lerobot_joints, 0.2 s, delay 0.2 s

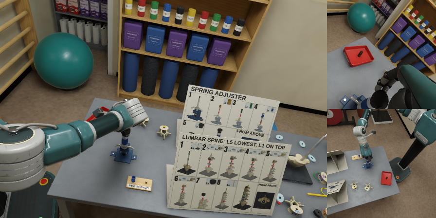R joints 106 49 -119 91 -47 49 121, 546 -134 175, -1 1 -100, 17 99 0, 26, tips 4 26 122, 26 64 125, 7 70 125, -10 43 55, -22 42 51. Torso joints 666. Base. Camera 427 -709 846, 31 67 -67, 95 -27 16
{"j1.pos": 105.6, "j2.pos": 49.2, "j3.pos": -118.9, "j4.pos": 91.3, "j5.pos": -46.9, "j6.pos": 49.2, "j7.pos": 121.3, "grip.pos": 27, "thumb_x.pos": 3.5, "thumb_y.pos": 26.2, "thumb_z.pos": 122.4, "index_x.pos": 25.6, "index_y.pos": 63.8, "index_z.pos": 124.7, "middle_x.pos": 7.0, "middle_y.pos": 69.7, "middle_z.pos": 125.0, "ring_x.pos": -10.3, "ring_y.pos": 43.2, "ring_z.pos": 55.4, "little_x.pos": -22.0, "little_y.pos": 42.0, "little_z.pos": 50.6, "t1.pos": 665.7, "forward.pos": 0.0, "left.pos": 0.0, "turn_left.pos": 0.0}

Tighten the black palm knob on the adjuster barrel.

{"j1.pos": 106.0, "j2.pos": 49.4, "j3.pos": -119.1, "j4.pos": 91.4, "j5.pos": -47.6, "j6.pos": 48.1, "j7.pos": 122.1, "grip.pos": 31, "thumb_x.pos": 3.1, "thumb_y.pos": 24.7, "thumb_z.pos": 122.5, "index_x.pos": 26.0, "index_y.pos": 66.2, "index_z.pos": 124.7, "middle_x.pos": 6.8, "middle_y.pos": 72.7, "middle_z.pos": 125.1, "ring_x.pos": -10.5, "ring_y.pos": 43.5, "ring_z.pos": 55.2, "little_x.pos": -21.6, "little_y.pos": 42.0, "little_z.pos": 50.5, "t1.pos": 665.7, "forward.pos": 0.1, "left.pos": 0.1, "turn_left.pos": 0.0}
